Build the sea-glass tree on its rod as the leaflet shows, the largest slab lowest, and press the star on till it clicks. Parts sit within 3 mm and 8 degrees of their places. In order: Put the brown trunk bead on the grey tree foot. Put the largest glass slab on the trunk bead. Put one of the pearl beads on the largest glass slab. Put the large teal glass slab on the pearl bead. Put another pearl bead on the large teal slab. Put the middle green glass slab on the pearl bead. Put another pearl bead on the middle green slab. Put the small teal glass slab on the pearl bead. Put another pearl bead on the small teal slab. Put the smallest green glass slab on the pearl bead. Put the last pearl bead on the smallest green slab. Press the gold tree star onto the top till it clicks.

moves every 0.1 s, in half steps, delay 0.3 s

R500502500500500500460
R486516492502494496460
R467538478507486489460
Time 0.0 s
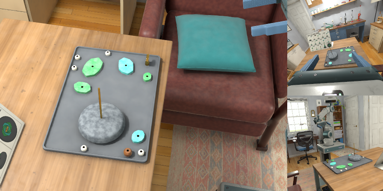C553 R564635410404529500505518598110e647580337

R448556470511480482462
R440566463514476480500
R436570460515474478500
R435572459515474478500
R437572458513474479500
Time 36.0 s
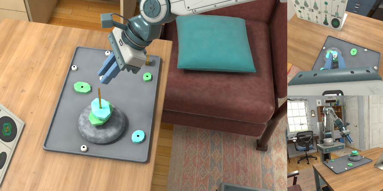C553 R484673392446582480465500594015e593589383

hold
R485506490
R473510481
R477514483
R493516495
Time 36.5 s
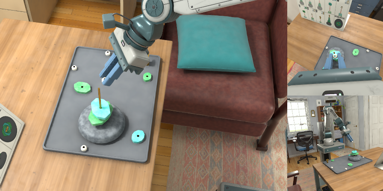C553 R483672390447582479464500593015e592590383

R501516502
R501522502
R500542500
R500562500
R500572500
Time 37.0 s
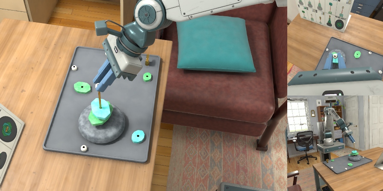C553 R480675388447582479464500593015e589592383

R500570500
R500558500
R500544500
R500524500
hold
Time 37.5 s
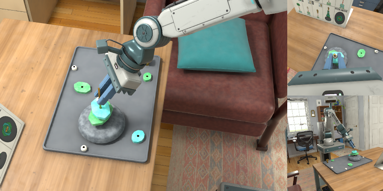C553 R480692388447582479464500593015e583597387

hold
hold
R500502500500500500510
hold
hold
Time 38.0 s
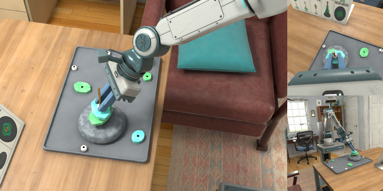C553 R480695388447582479464500593015e582598388

hold
R504498502
R524474509
R540452521500502500500
R525466543502510495500
R491502565502518487500
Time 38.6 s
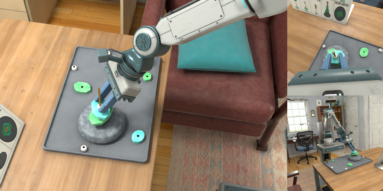C553 R482693389447582479464500593025e584596388

R460538576503524485500
R446554579503528485525
R443560578503528485500
R441560575505528484500
R451552564504524486500e436572504
